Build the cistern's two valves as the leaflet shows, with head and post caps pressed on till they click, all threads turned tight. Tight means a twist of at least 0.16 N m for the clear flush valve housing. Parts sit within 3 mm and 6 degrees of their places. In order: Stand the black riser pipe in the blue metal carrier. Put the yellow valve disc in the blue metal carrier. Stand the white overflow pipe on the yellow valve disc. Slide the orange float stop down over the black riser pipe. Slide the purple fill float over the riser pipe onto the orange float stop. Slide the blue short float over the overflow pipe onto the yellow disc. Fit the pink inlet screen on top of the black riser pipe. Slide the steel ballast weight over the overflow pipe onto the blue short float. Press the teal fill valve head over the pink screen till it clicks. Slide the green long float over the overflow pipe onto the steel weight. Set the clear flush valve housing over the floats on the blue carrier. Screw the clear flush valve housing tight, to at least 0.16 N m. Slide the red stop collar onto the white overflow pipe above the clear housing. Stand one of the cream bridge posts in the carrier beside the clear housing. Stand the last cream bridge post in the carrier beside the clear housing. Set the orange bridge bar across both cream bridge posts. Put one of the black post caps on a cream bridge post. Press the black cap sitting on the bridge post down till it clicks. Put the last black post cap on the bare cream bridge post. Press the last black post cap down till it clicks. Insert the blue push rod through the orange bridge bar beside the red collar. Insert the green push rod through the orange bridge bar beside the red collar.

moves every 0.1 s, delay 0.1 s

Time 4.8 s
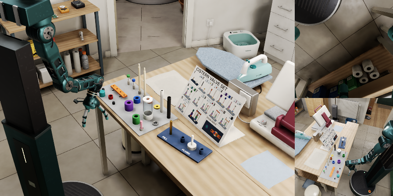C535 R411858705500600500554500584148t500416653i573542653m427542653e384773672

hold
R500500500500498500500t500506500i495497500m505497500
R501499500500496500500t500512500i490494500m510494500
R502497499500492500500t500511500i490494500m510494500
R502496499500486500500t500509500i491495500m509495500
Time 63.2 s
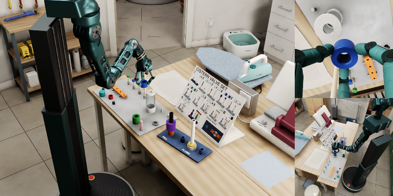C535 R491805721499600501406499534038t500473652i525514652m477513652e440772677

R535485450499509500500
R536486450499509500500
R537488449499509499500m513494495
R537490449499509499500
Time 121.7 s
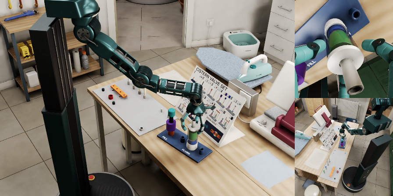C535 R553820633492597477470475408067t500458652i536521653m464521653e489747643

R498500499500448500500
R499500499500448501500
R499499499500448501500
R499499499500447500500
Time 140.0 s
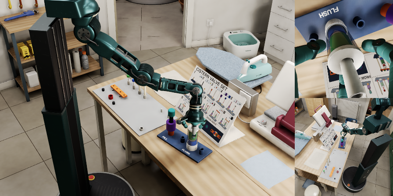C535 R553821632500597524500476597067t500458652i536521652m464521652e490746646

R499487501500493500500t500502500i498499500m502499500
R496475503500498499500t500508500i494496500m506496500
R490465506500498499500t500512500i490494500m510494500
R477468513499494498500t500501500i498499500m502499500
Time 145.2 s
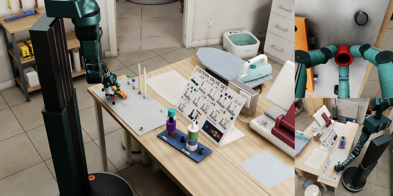C535 R435849751500600500402500481024t500480652i517510652m482510652e424770685

R524475476500506500500
R533470468500508500500
R537467463500510500500
R539467461500510500500
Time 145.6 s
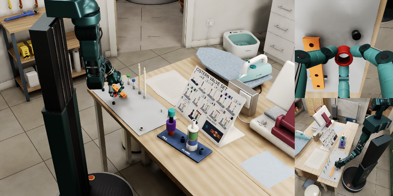C535 R444838742500600500401500489024t500480652i517510652m482510652e426773674

R540468461499510500500
R540470460499511500500
R540471460499511499500
R541472459499511499500
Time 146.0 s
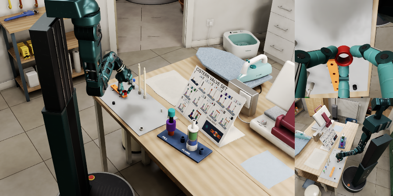C535 R461824725499600501400499505024t500480652i517510652m482510652e428775662

R542473459499511499500
R543475458499511499500
R543477458499511500500
R544479458499511500500
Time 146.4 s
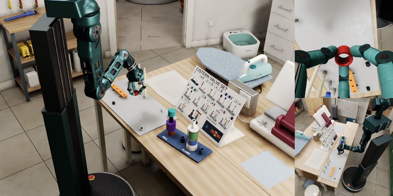C535 R479812707500600501402500521024t500480652i517510652m482510652e427775658

R544480458499511499500
R545482456499511499500
R546483456499511499500
R546485456500512499500
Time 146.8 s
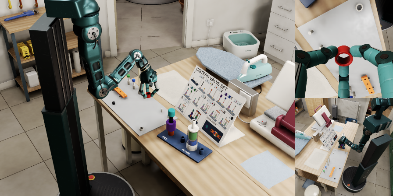C535 R498804688499600500407499537024t500480652i517510652m482510652e433775661

R546488456499512499500
R547490455499512499500
R547492455499512499500
R546494454499512500500
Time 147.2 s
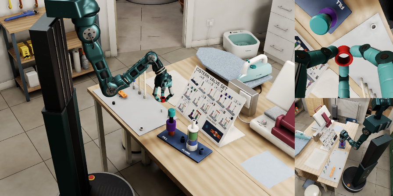C535 R517798668500600501415499553024t500480652i517510652m482510652e447772662

R546496454499512500500
R547498455500512499500
R546501456500511499500
R542502459499510499500
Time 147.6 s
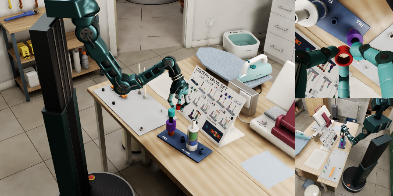C535 R537796648499600501426499568024t500480652i517510652m482510652e465766658

R536503465499509499500
R524504477499507499500
R513506488
R505504496
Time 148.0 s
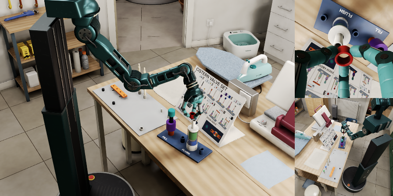C535 R552798633499600500436499577024t500480652i517510652m482510652e478758652

hold
hold
hold
R501504500
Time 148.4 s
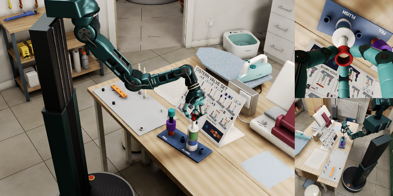C535 R553799632500600500436500577024t500480652i517510652m482510652e478757652

R502508500
R501509500
R500509500500501500500
R499515500
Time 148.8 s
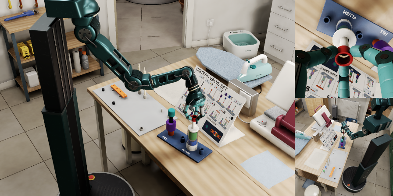C535 R554801632500600500436500577024t500480652i517510652m482510652e478758652

R500520500
R500522500
R500521500
R500516500
